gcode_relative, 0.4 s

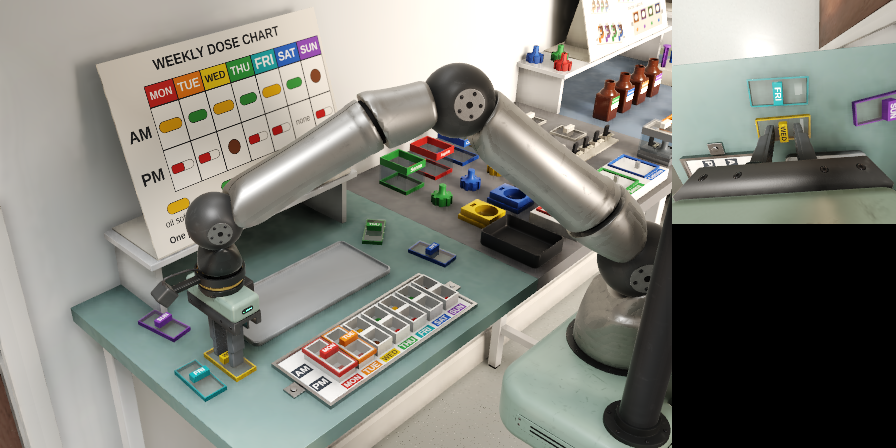R 399 503 872, 0 0 -100, 100 1 0, 26. Base. Camera -356 1006 1616, 62 -60 -51, -70 -72 -1

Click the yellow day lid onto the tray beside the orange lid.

G91 G1 X0.3 Y-0.2 Z-0.5 A0.3 B0.4 C0.0 S7.2
